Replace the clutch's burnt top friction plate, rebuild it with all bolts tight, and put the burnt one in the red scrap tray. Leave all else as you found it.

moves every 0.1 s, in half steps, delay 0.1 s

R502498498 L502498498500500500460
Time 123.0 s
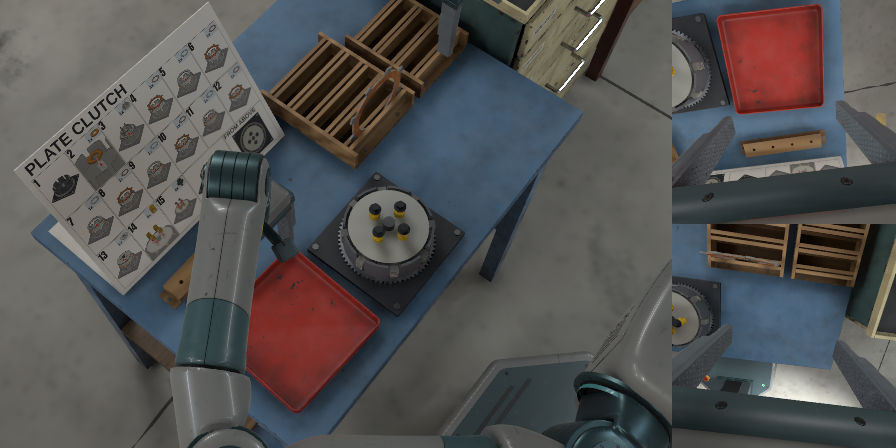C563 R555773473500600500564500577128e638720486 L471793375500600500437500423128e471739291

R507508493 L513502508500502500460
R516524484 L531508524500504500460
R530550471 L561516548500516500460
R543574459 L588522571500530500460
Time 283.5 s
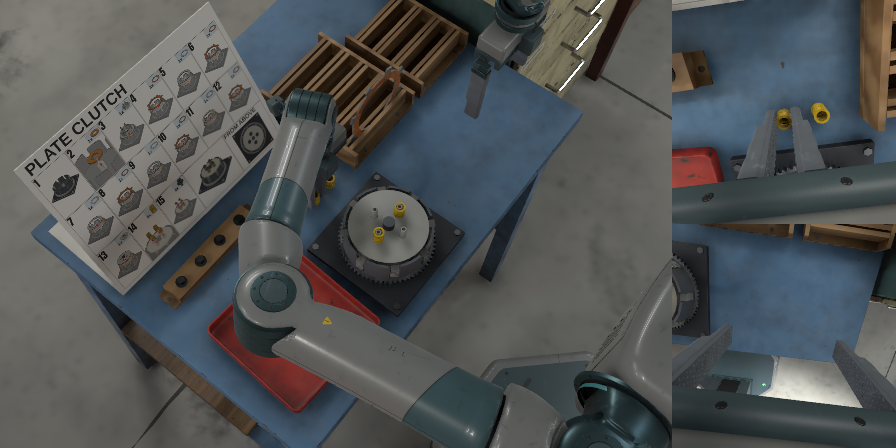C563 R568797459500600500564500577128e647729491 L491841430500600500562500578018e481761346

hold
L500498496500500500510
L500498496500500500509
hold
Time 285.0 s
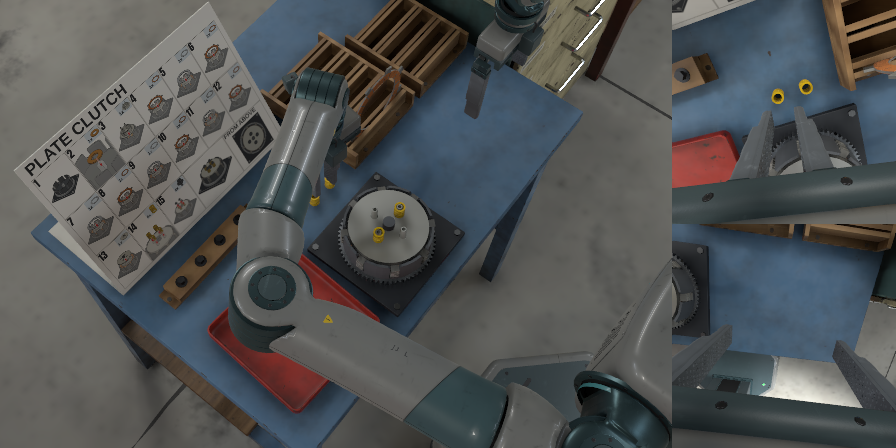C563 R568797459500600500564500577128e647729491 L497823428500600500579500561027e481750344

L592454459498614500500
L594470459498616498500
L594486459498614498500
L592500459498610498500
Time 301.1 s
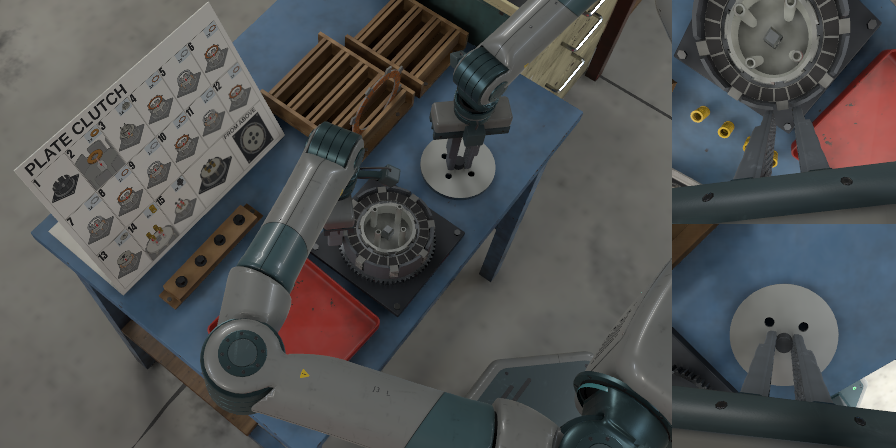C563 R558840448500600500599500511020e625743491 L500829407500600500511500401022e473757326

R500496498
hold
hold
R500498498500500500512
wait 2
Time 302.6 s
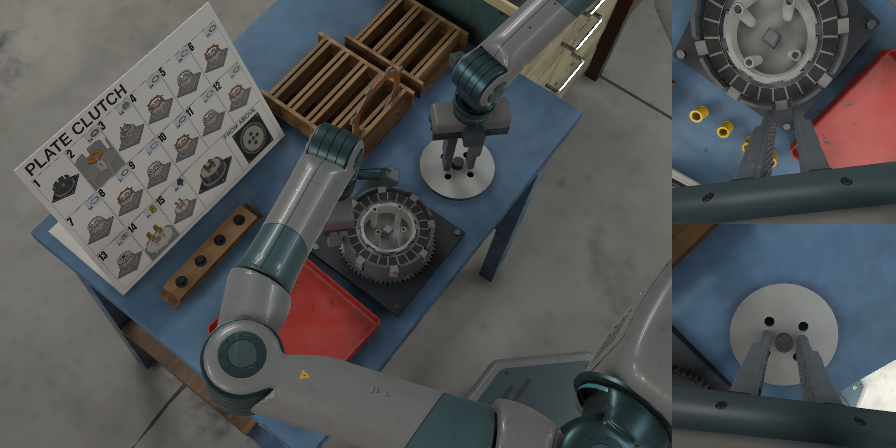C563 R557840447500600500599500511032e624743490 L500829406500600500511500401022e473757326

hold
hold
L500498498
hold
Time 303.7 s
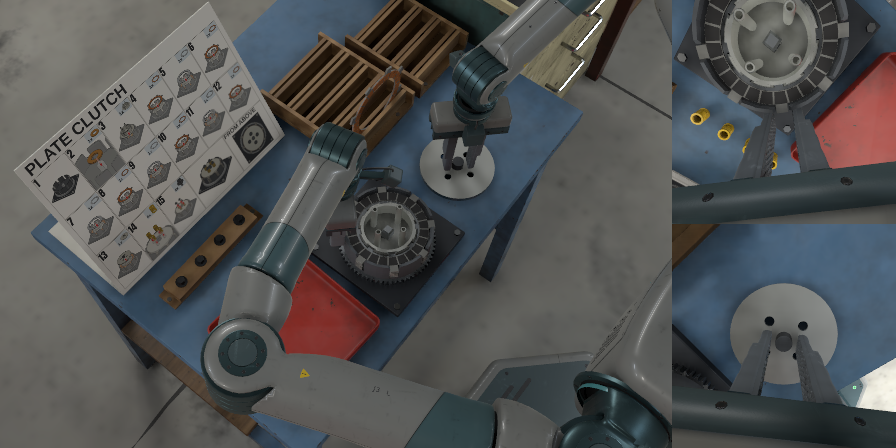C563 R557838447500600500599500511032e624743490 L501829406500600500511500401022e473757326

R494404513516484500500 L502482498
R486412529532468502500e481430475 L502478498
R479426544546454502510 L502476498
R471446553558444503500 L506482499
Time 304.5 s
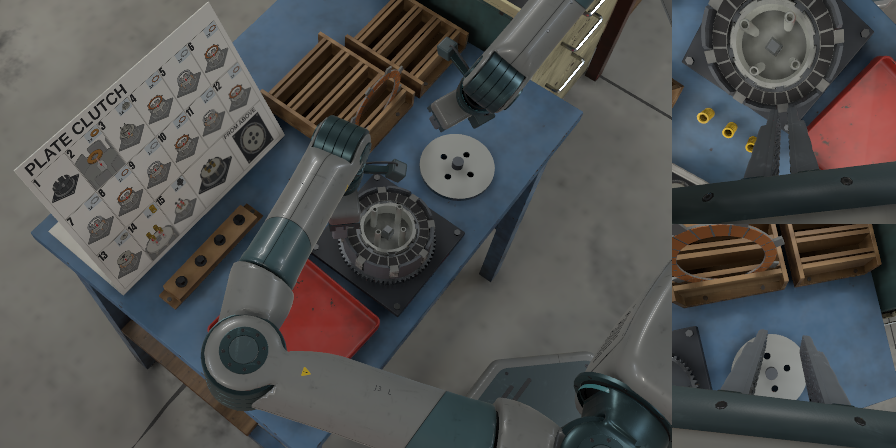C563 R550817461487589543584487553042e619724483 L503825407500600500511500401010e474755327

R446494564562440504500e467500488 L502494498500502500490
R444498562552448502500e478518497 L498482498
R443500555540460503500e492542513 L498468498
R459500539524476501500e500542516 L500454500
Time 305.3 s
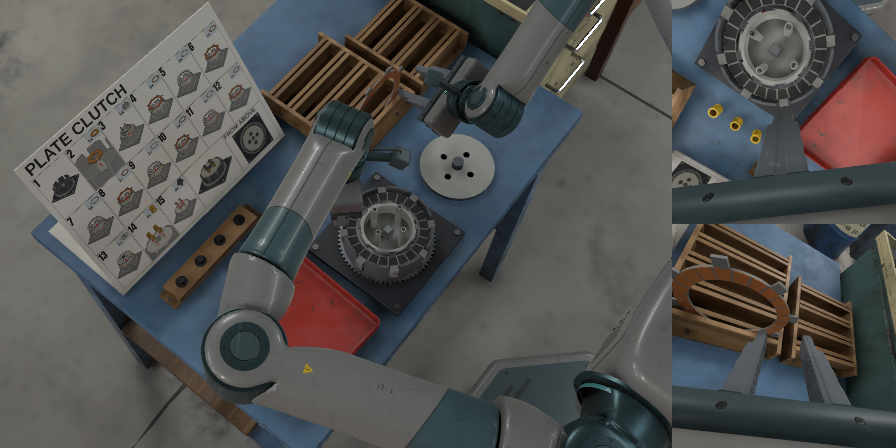C563 R535817476462566565558462572042e613729483 L503815407500600500510500401000e474750327

R502498498 L471450470
L448460447500502500500
L426468427
L412484411500504500500
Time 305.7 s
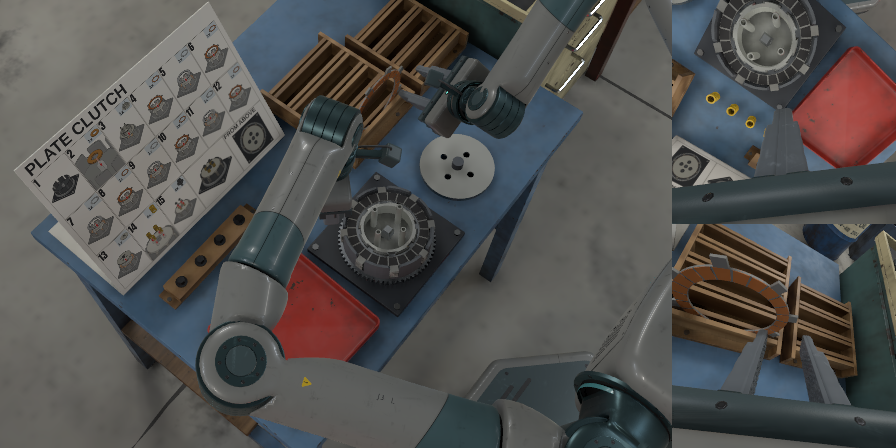C563 R536817476462565565558462572042e613729483 L497807401500600500510500400000e473746322

L405496404500504500500e483510393
L403510404e487516394
L405520406498504500500e492516402
L408536408
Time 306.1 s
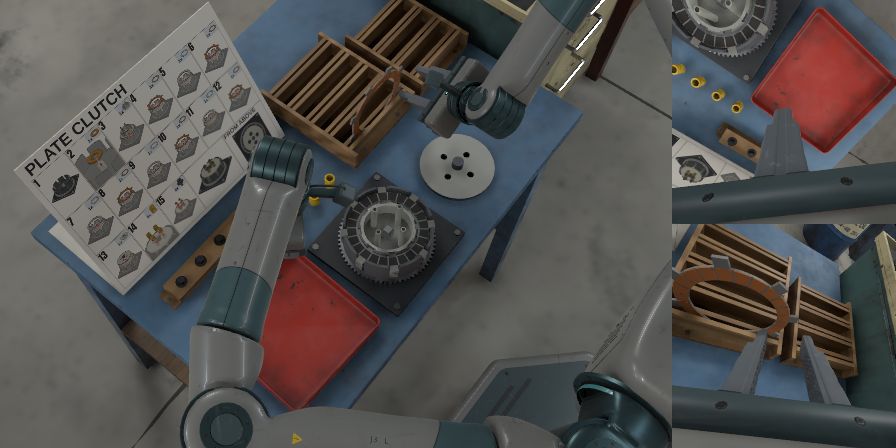C563 R535817476462565565558462572042e613729483 L483806387500600501508501400000e470747303

L414552415500504502500
L426570427500504502500
L441582440
L463582459
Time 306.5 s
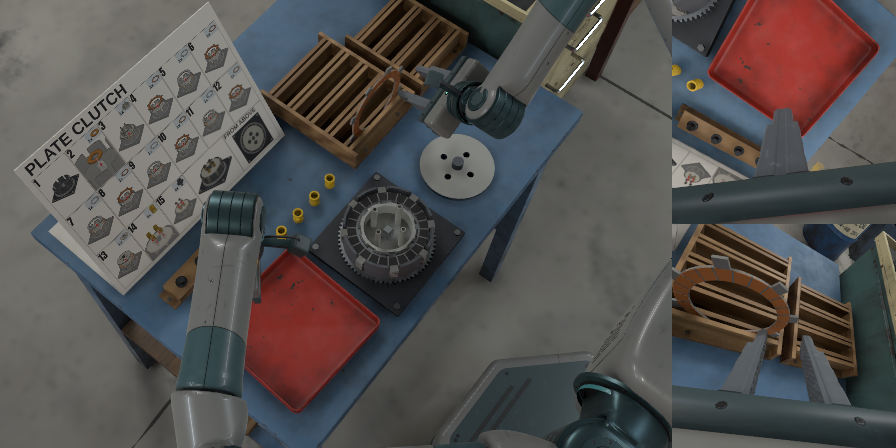C563 R535817476462565565558462572042e613729483 L467816371500600500505500400000e470752288

L481570477
L493548491
L500526498
L502510500
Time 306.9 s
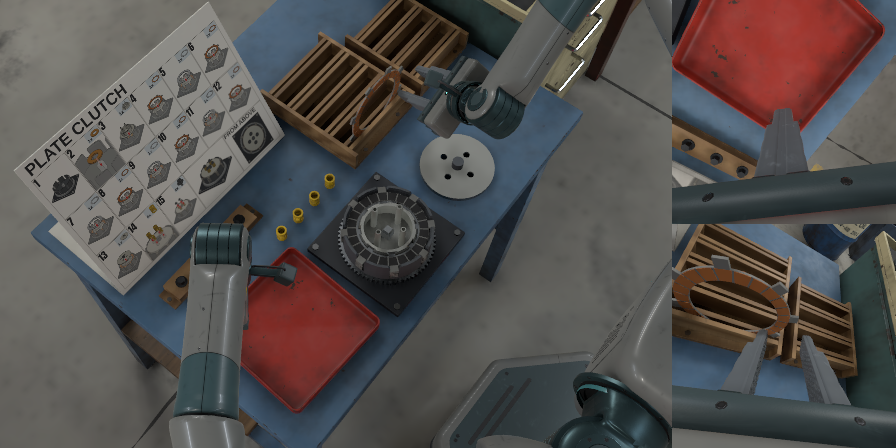C563 R535817476462565566558462572042e613729483 L463828367500600500505500400000e470759283

hold
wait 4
R504498500 L504498500
hold
hold
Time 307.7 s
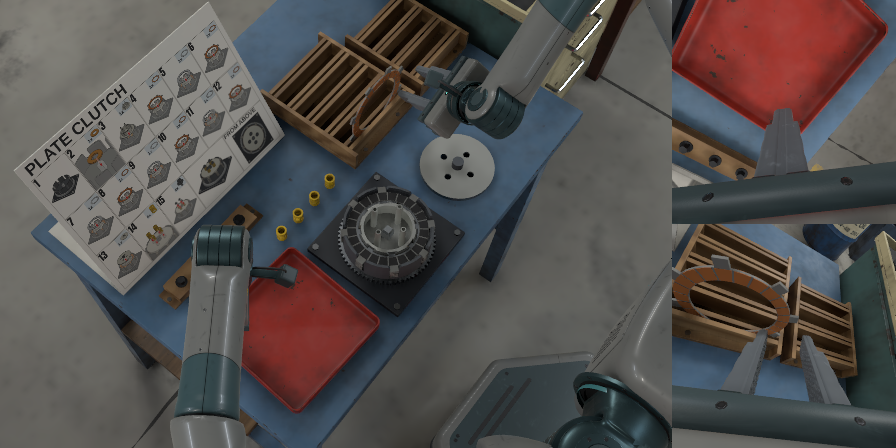C563 R536817476462565566558462572042e613729483 L463828367500600500505500400000e470759283

hold
hold
L520494519500500500522
L541490541
L572480573500498500500e495488576
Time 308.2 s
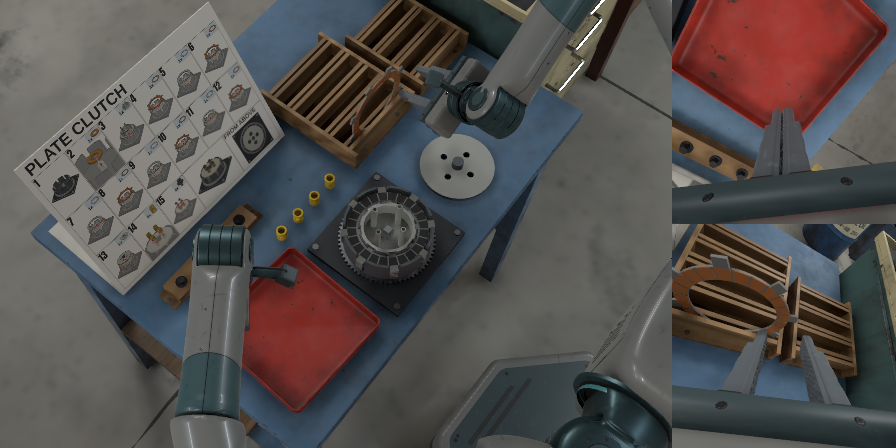C563 R536817476462565566558462572042e614729483 L463828368500600500505500400016e470759283

L591474594e496484598
L606468608500496500500e501476621
L611468610500496500500
L613470613500494500500
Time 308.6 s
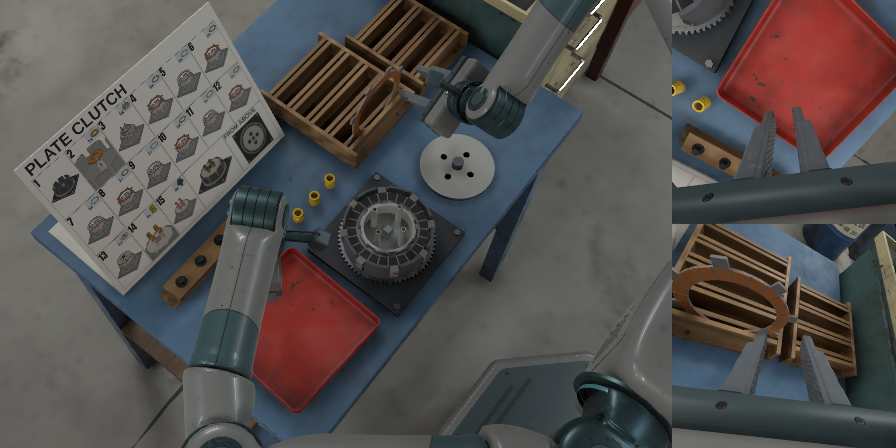C563 R536816476462565566558462572042e613729483 L477825382500600500506500400022e469757298

L611476610500494500500
L595498594500494500500
L574522571
L543540542
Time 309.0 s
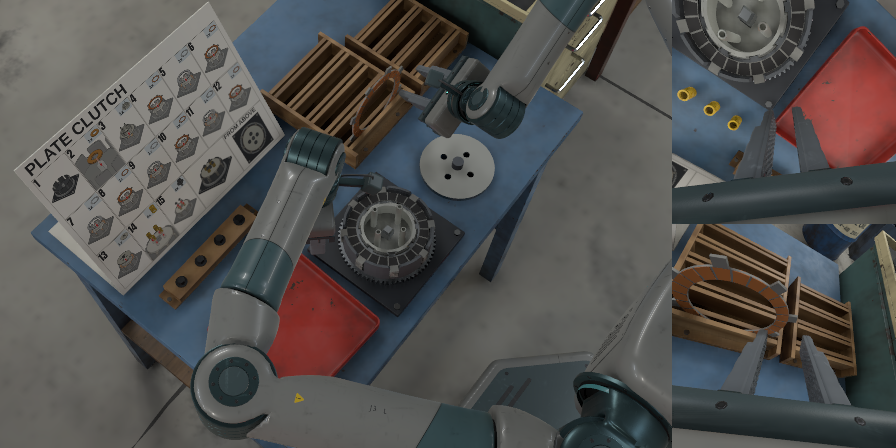C563 R536817476462565566558462572042e614729483 L495821401499600499510499400022e472754320

L520546517
L506532503
L502516498502500498500
hold
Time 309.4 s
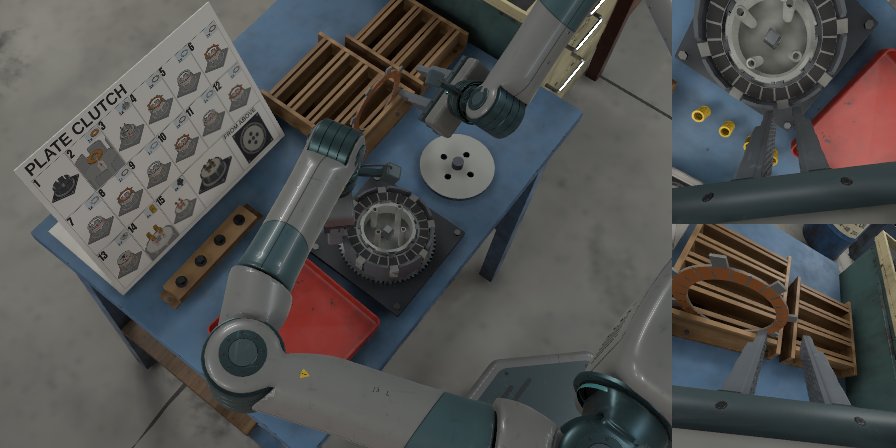C563 R536817476462565565558462572042e614729483 L500828406500600499511499401022e473758327

hold
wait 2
L500498498
L499498496
hold
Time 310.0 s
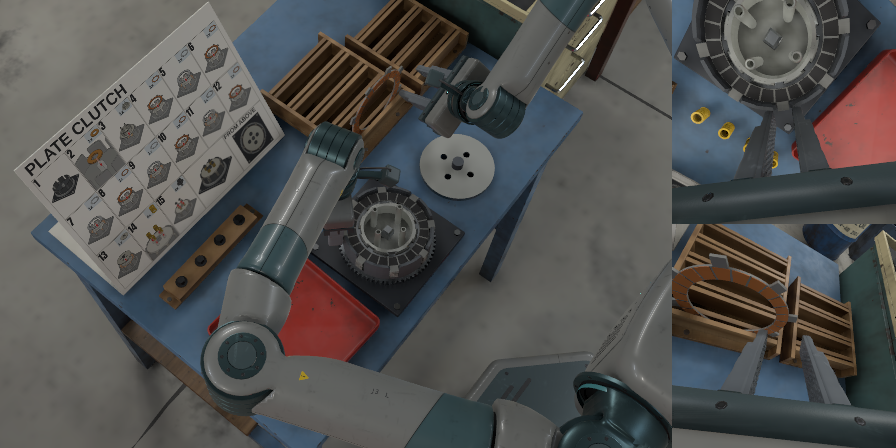C563 R536817476462565565558462572042e614729483 L500829407500600500511500401022e473759326

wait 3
L502498498
L506498499
L508498499
L512498501
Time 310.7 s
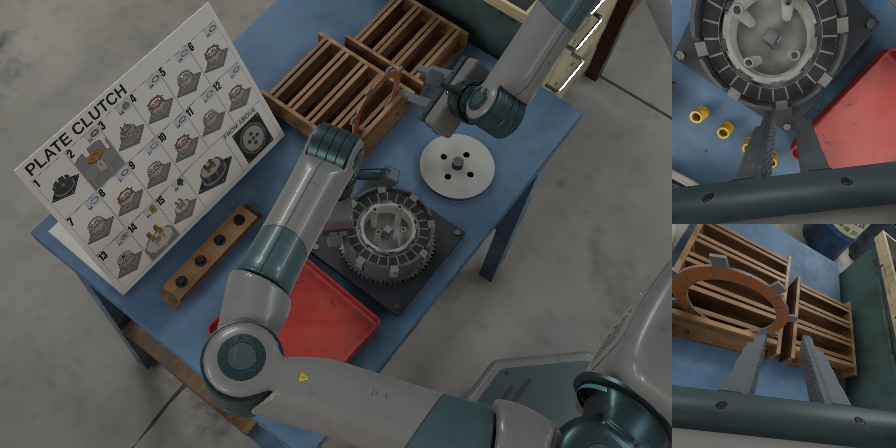C563 R536817476462565565558462572042e614729483 L500829406500600500511500401022e473759326

L512498501
hold
L502498498
hold
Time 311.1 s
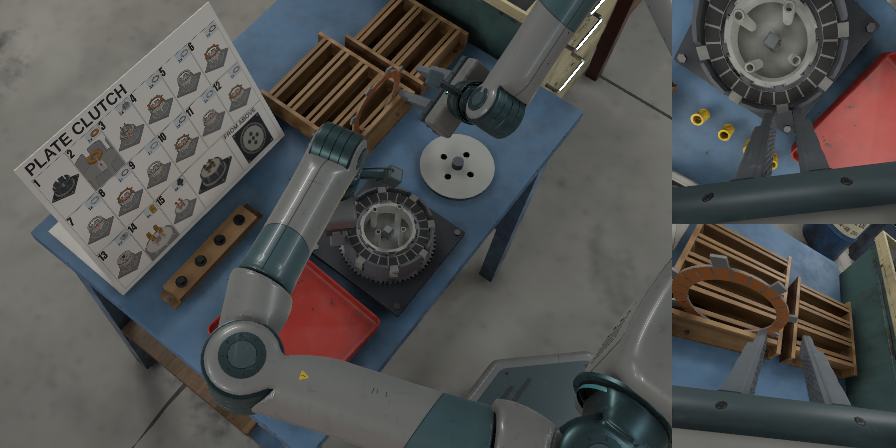C563 R536817476462565565558462572042e614729483 L501829406500600500511500401022e473759326

hold
hold
hold
hold
L502498500500500500488
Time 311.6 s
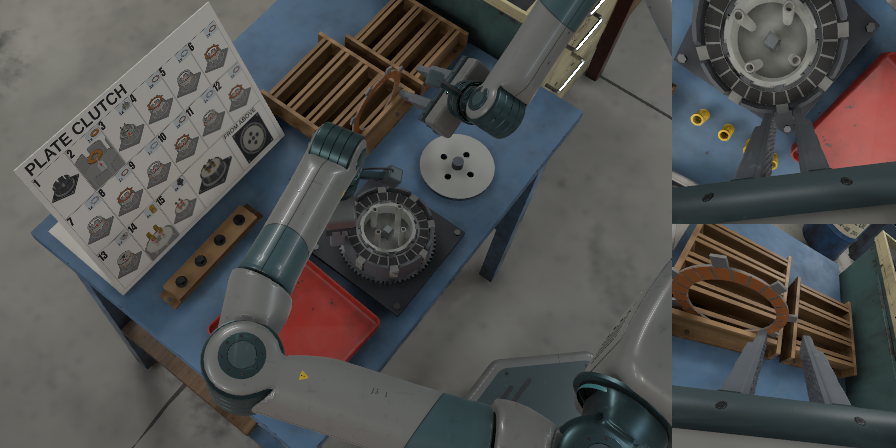C563 R536817476462565565558462572042e614729483 L501829406500600500511500401022e473759326

hold
L502498498
hold
L502498498500500500497
L502498498500500500506
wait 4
L502494498
L502490498
L502484498
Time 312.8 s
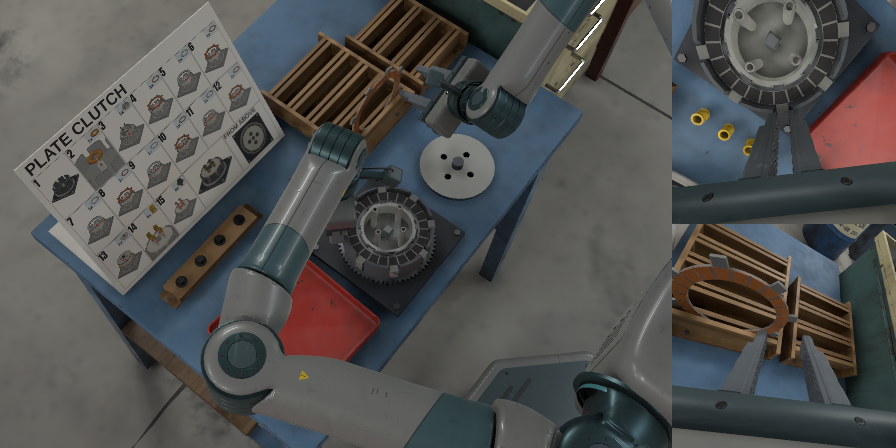C563 R536817476462565565558462572042e614729483 L501829406500600500511500401013e473759326

L502482498
L502480500
L502482500
hold
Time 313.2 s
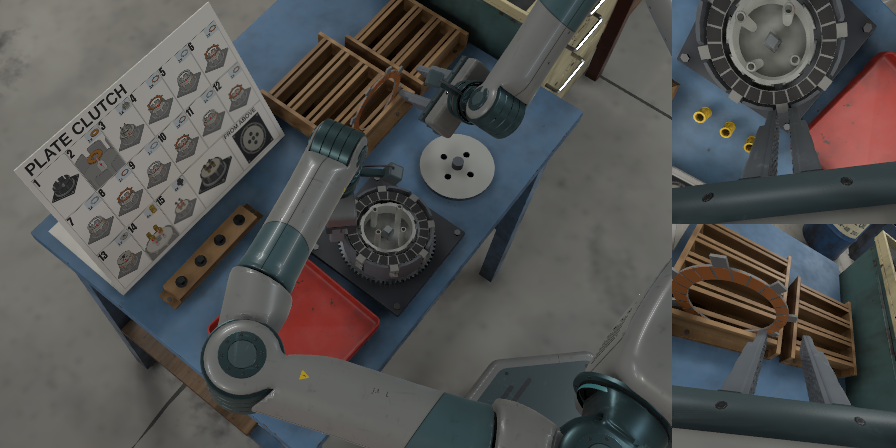C563 R536817476462565565558462572042e614729483 L501826406500600500511500401013e473757326

L502492498
hold
hold
hold
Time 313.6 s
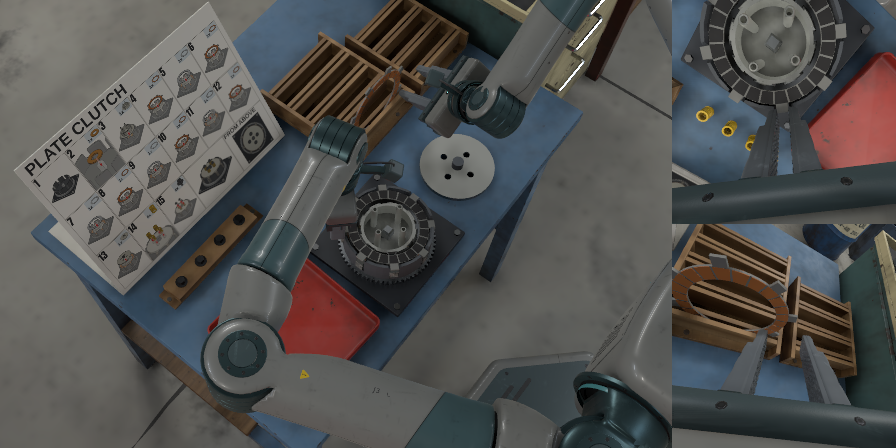C563 R536817476462565565558462572042e614729483 L501825407500600500511500401013e473757326

L504498499
L508496499
L514496500
L518496500
L516498500
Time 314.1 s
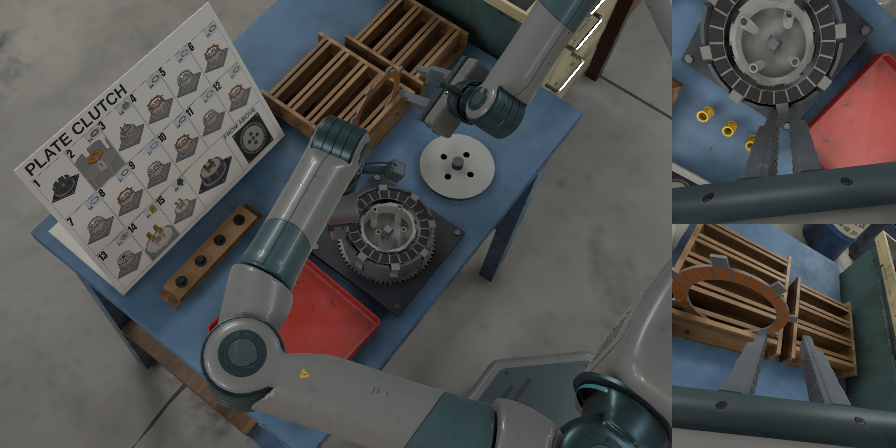C563 R536817476462565565558462572042e614729483 L502825406499600500511500401013e474756327

L510498499500500498490
hold
hold
hold
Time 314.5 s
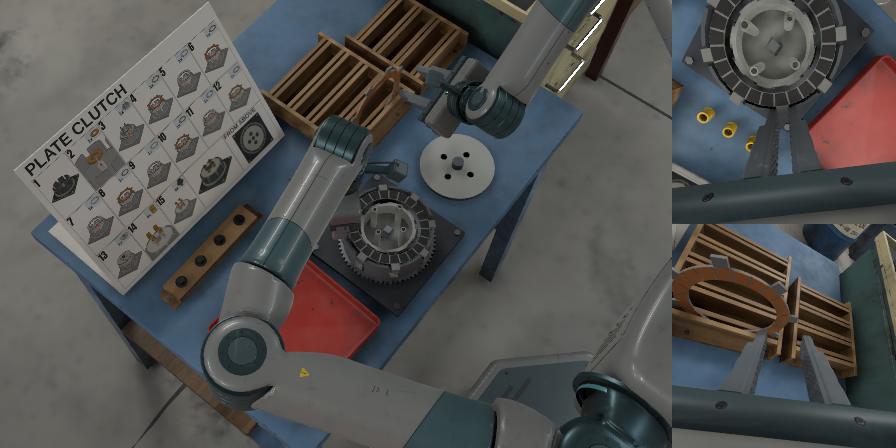C563 R536817476462565565558462572042e614729483 L502825407499600500511500401013e474756327

L504496499
L502494498
L502482498
L502466500
L502452500
L502444500
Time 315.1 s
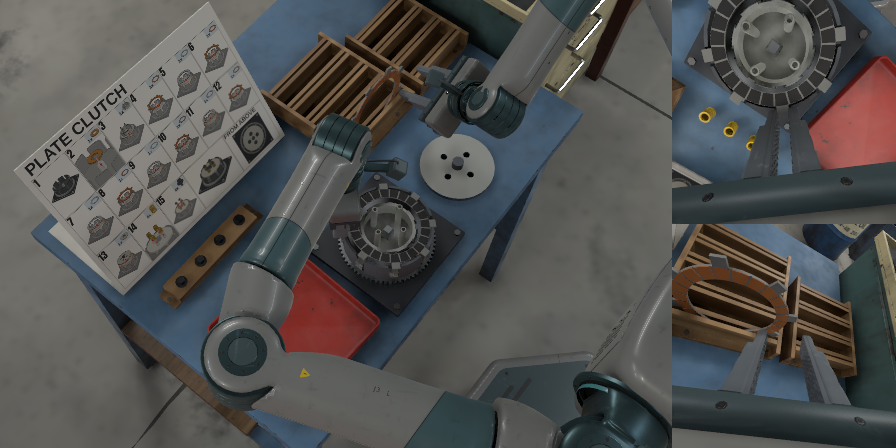C563 R536817476462565566558462572042e614729483 L503823407500600500511500401013e474755327

L502442498
L499442496
L488444484
L472450468500502500500
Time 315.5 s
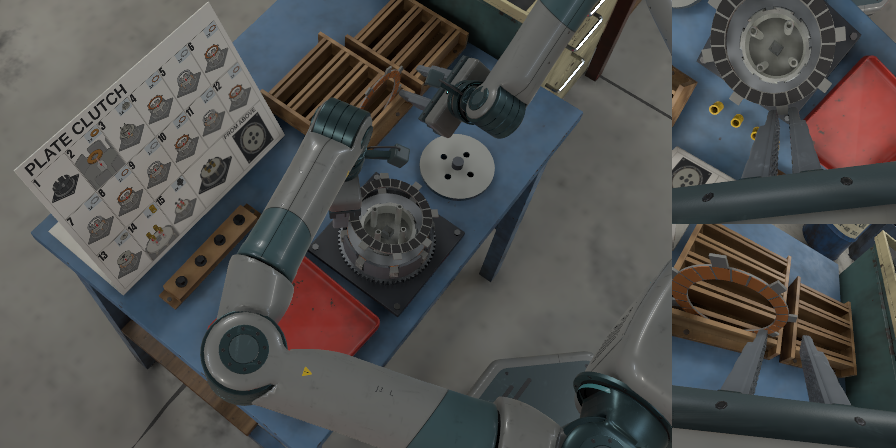C563 R536817476462565565558462572042e614729483 L503813407500600500511500401013e474750327

L448458445
L428470427500504500500
L412484413500504500500e482500403
L405496406e484504397
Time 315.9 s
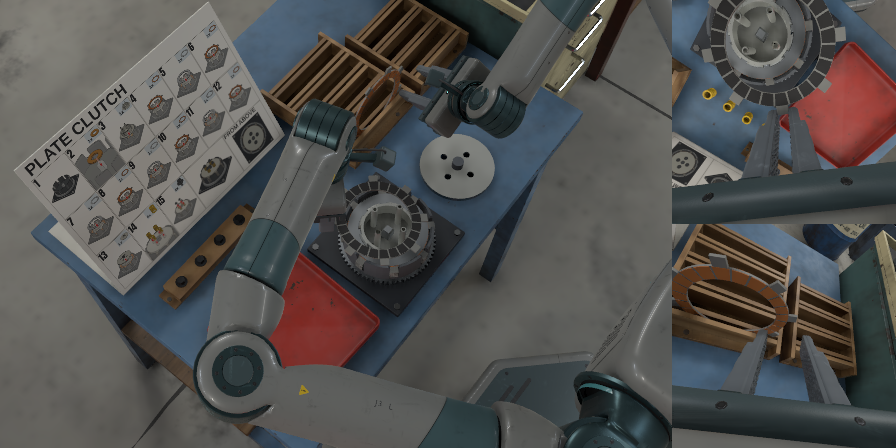C563 R536817476462565565558462572042e614729483 L495806399500600500510500400013e472747318

L405510404500504500500
L407520404500504500500
L410538408
L414552413498504500500
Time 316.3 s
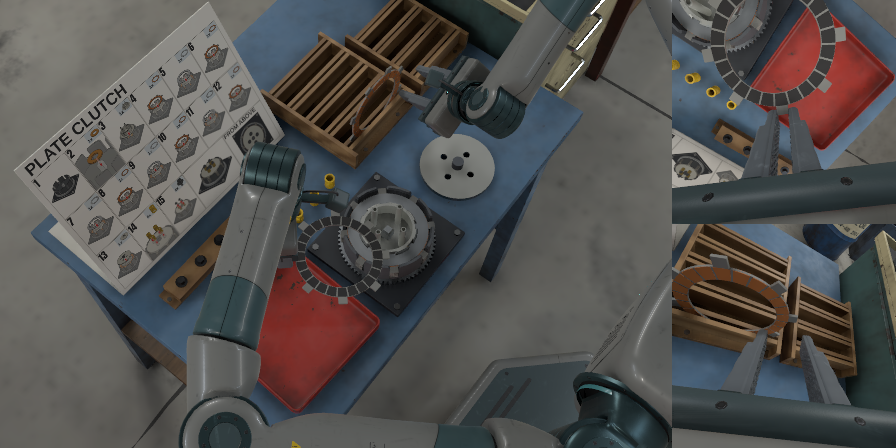C563 R536817476462565565558462572042e614729483 L479807383500600501507500400013e470749299

L428570427
L443582441
L464582461500502502500
L481570477
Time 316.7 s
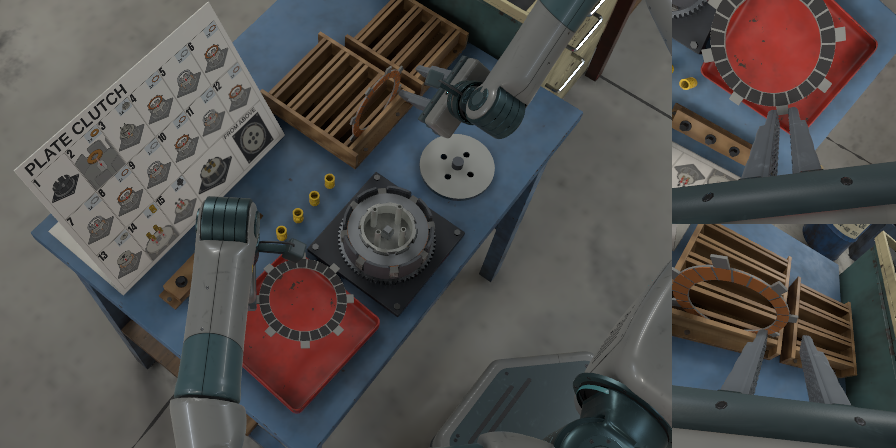C563 R536817476462565565558462572042e614729483 L465818370501600500505500400013e470756286

L493546491e500516496
L500526498
hold
hold
